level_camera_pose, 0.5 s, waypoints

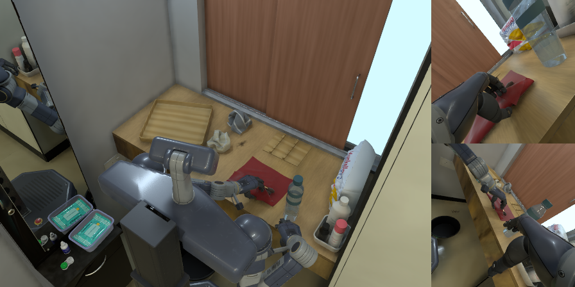R 232 1302 752, -2 98 20, -11 -20 97, 96, tips 15 -12 123, 21 106 124, 4 106 125, -13 107 122, -28 104 102. L 168 1409 1056, 39 89 23, -77 45 -46, 36, tips 15 -21 125, 21 -72 125, 4 -72 125, -13 -73 122, -28 -74 109. Base. Camera 2235, -1 72 70, 100 1 0
R558826438498598520489480597096t500500500i500500500m500500500r500500500l500500500 L542852514539589523423545454036t500500500i500500500m500500500r500500500l500500500 B500500500

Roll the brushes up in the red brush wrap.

R558825438497598521488478597096 L544853513539589523423545454036 B500500501
